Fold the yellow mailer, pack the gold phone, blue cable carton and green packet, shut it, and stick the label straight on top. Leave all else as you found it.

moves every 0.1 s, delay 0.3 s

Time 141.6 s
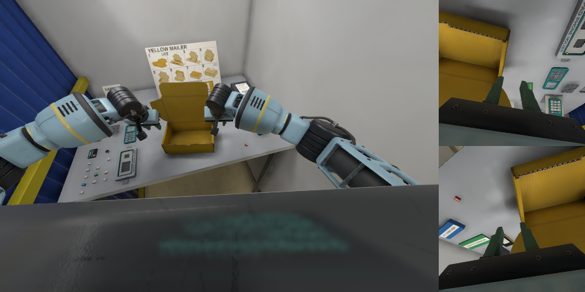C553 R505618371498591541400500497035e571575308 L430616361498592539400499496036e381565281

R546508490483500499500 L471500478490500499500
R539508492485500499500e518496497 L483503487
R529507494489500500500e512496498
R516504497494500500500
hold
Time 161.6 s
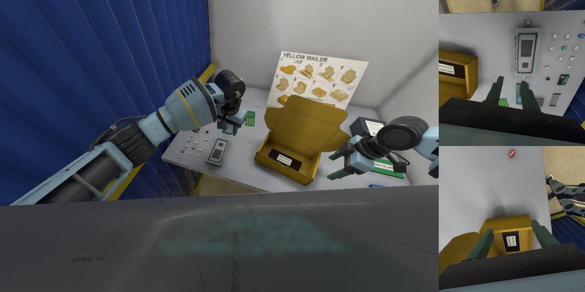C553 R609621313486598511455504411080e648545240 L515612352507599512417500555036e447572304

R559508489497493496500
R559509490498492496500
R558511488497492496500
R557510487497493496500
R547508488498494496500
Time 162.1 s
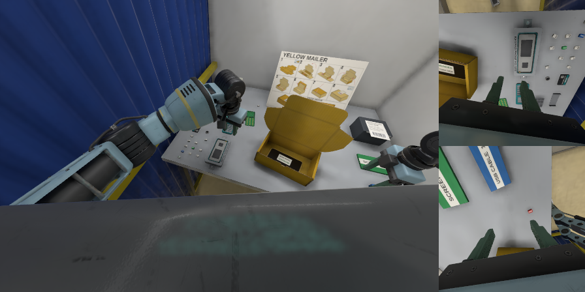C553 R641624305494600505468503405076e648538232 L515612352507599512417500555036e447572304

R534506490498495497500
R517504494499497498500
R505501498
hold
R500500501500500500500
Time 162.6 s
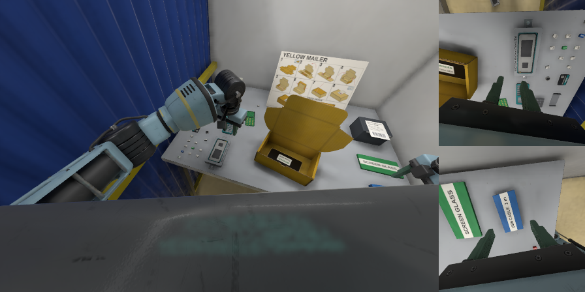C553 R668629298499600500480500402076e648539232 L515612352507599512417500555036e447572304

hold
hold
R501516502500499500500
R502531504
R501534504
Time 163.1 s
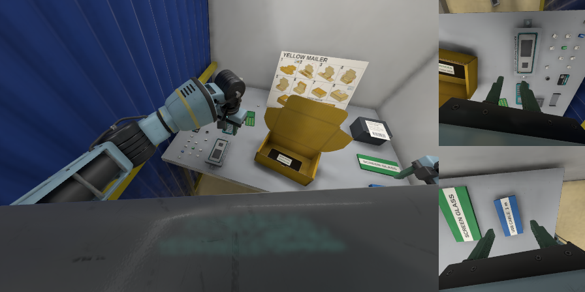C553 R670629298500600500481500402076e648539232 L515612352507599512417500555036e447572304

R501527501
R500518500
R500511500
R500508500
R500506500
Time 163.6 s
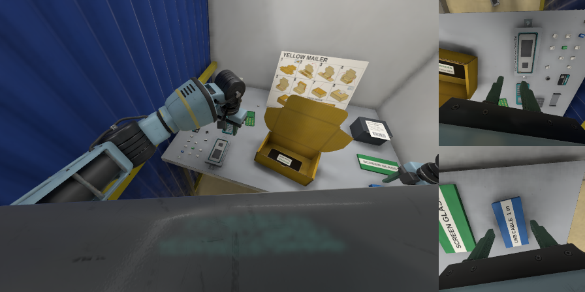C553 R670642299500600500482500402076e648546238 L515612352507599512417500555036e447572303

R500503500
hold
hold
R500500500500500500496
hold
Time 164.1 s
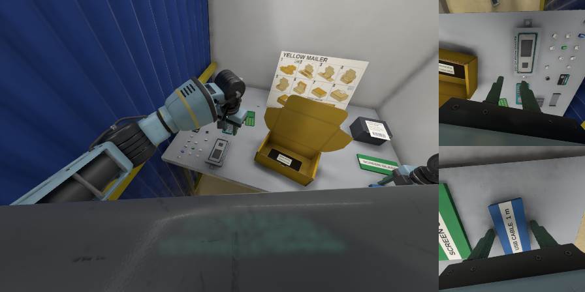C553 R670646299500600500482500402076e648548239 L515612352507599512417500555036e447572304

R500500500500500500496
R500500500500500500496
hold
R500500500500500500496
hold
R500500500500500500496
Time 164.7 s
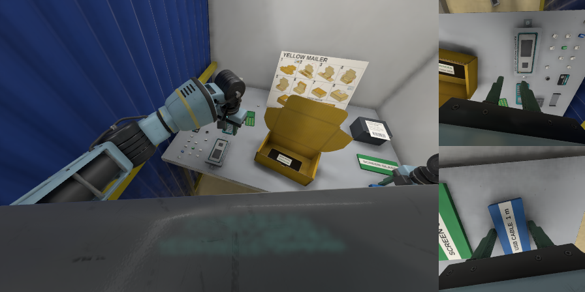C553 R670646299500600500482500402068e648548239 L515612352507599512417500555036e447572304

hold
R500500500500500500496
hold
R500500500500500500496
hold
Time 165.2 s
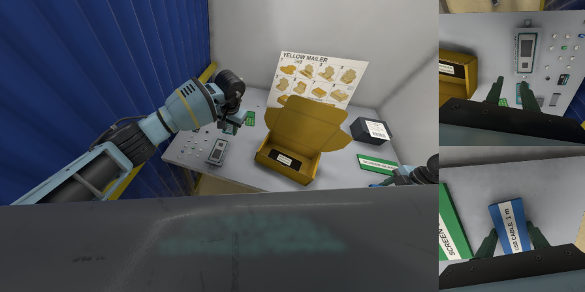C553 R670646299500600500482500402060e648548239 L515612352507599512417500555036e447572304

R500500500500500500496
R500500500500500500505
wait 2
R500489500
R500478500
R500469500
R497467500
R480475502501502500500
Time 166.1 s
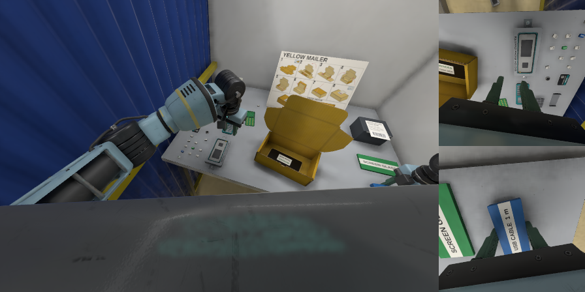C553 R670643299500600500482500402055e648547239 L515612352507599512417500555036e447572304

R461484504501504500500
R449488505501506500500
R445488507501506501500
R444488508500506501500
R445487509500506501500
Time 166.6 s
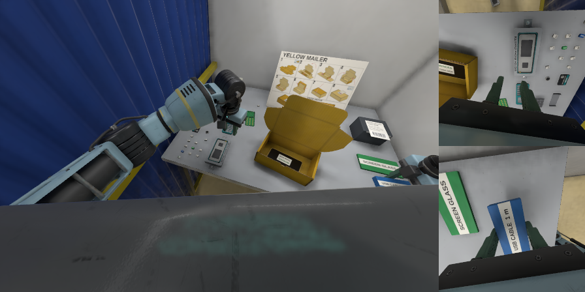C553 R659630300501600501478501402055e648539233 L515612352507599512417500555036e447572304

R445487511500507501500
R446488513500507500500
R446490516500507500500
R447491519500506501500
R448492522500506501500
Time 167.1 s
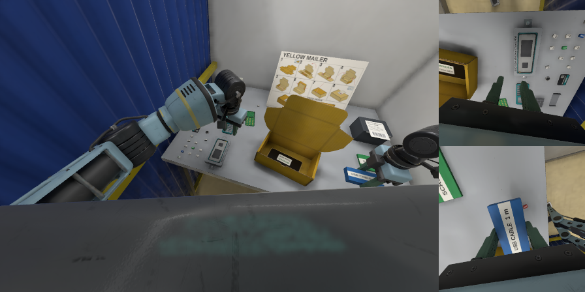C553 R628623305500600502466502406055e648539234 L515612352507599512417500555036e447572304

R449494525500507500500e488533542
R451497530499507500500e482533548
R454500534499506500500e476532550
R457504537499506500500e471529549
R461507538500506500500
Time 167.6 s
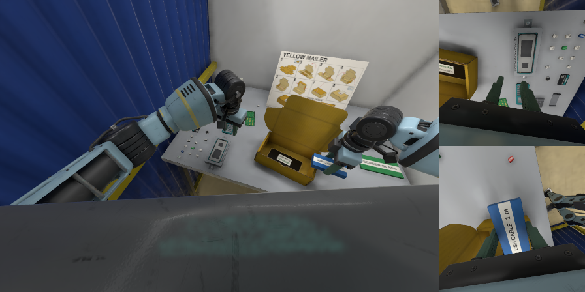C553 R599619317500600502454502411055e645555251 L515612352507599512417500555036e447572304

R469508534500505499500
R479507526500504499500
R490504514
hold
hold
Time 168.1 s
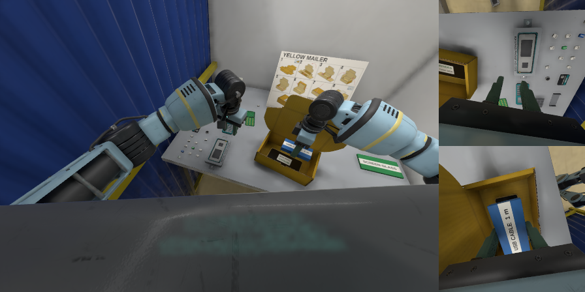C553 R579622337500600500445500417055e630570277 L515612352507599512417500555036e447572304

R500500500
R500503500
R500520498
R500538497
R500543498
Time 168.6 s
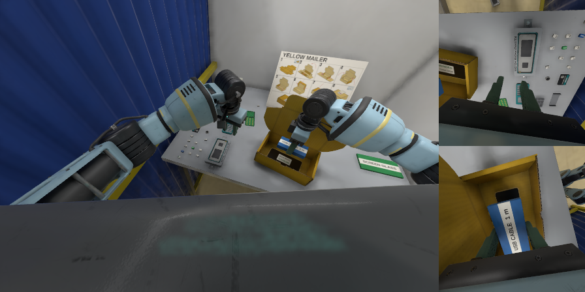C553 R578623339500600501444501417055e627571280 L515612352507599512417500555036e447572304

R500537500
R500526500
R500514499500499500512
R500505500
hold
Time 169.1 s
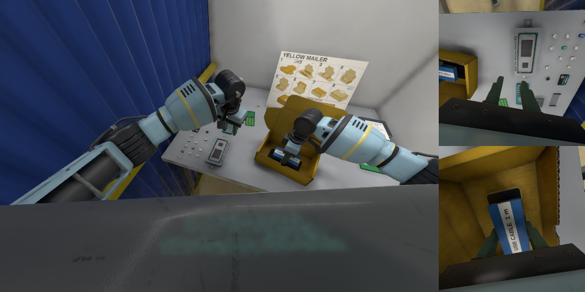C553 R578641338500600500444500417055e625578278 L515612352507599512417500555036e447572304

hold
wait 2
R500479500
R500460500
R500454501
R502461497499500500504
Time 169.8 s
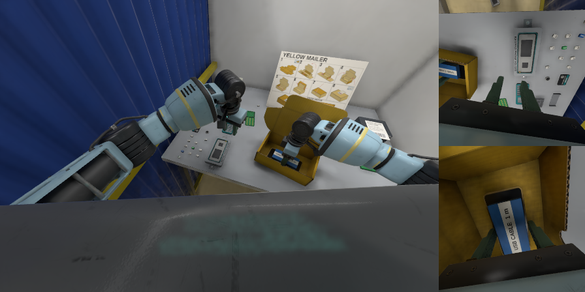C553 R578644338500600500445500417067e625579278 L515612352507599512417500555036e447572304

R512471484499500499500e516482490
R524482469499499498505
R534487462499498497500
R539487461499497497506
R543488463498497496500
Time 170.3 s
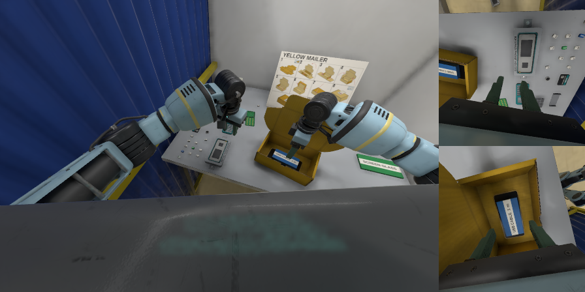C553 R580623335501600500445501417071e630571277 L515612352507599512417500555036e447572303

R546490468498497496506
R549494474498497496500
R553496480498497496507
R556499488498496496500
R557502497498496496506
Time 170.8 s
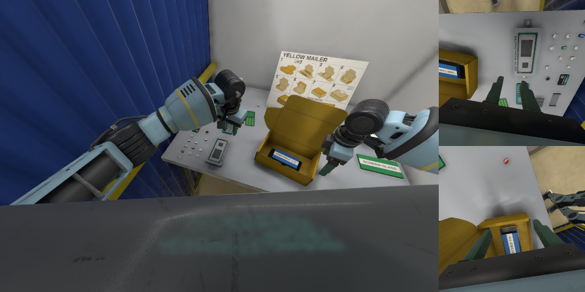C553 R601616315508600499449503414088e644557255 L515612352507599512417500555036e447572304

R557506504498496495500
R556508510498496495503
R554510516498496496500
R552512520498496497500
R551513523498496497500
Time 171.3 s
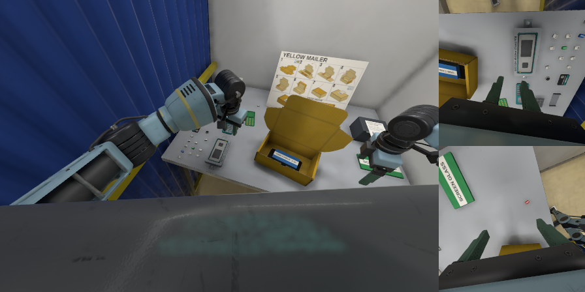C553 R632616310516599496456503410101e648546241 L515612352507599512417500555036e447572304

R549513526498496496500
R548514530498496496500
R545514530499496497500e487520536
R537512526499497497500e485516534
R527507521499497497500
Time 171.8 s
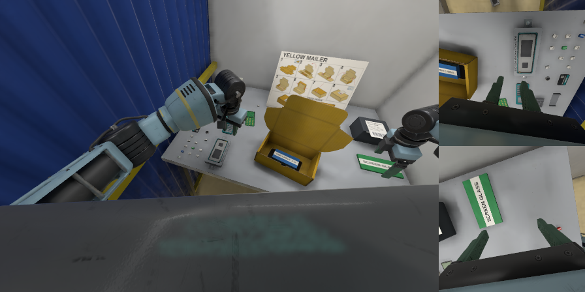C553 R661623320522597493463501407104e646554249 L515612352507599512417500555036e447572304

R513505512
hold
hold
hold
R501517502
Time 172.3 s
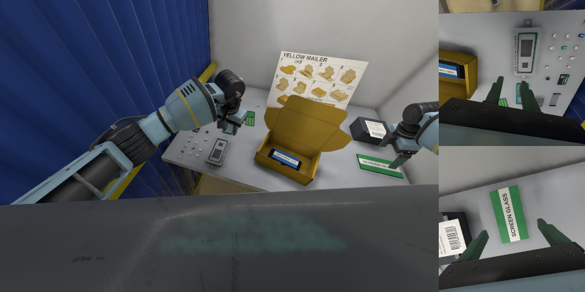C553 R678629332525596491468499405104e639562265 L515612352507599512417500555036e447572304

R502533504
R500535503501499500500
R500526501
R500518499500500499500
R500512500
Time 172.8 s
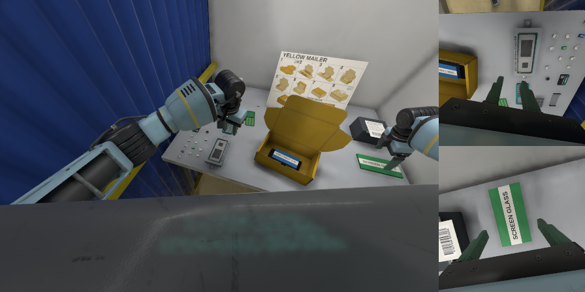C553 R679636333526596491468500405104e637565268 L515612352507599512417500555036e447572304

R500508500
R500506501
hold
hold
hold
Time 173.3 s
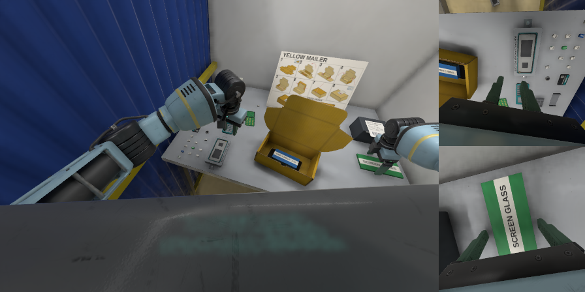C553 R679645333527596491469500405104e635570270 L515612352507599512417500555036e447572304

R500500500500500500497
hold
R500500500500500500497
hold
R500500499500500500497
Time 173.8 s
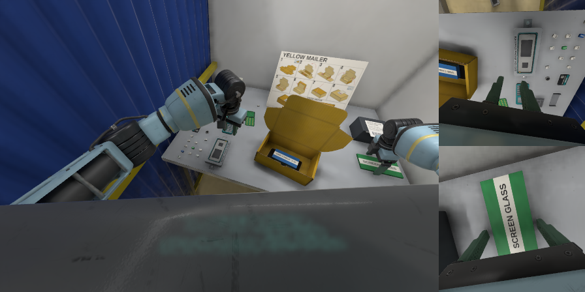C553 R679646333527596492469500405101e634570270 L515612352507599512417500555036e447572304

hold
R500500500500500500497
hold
R500500501500500500497
R500500500
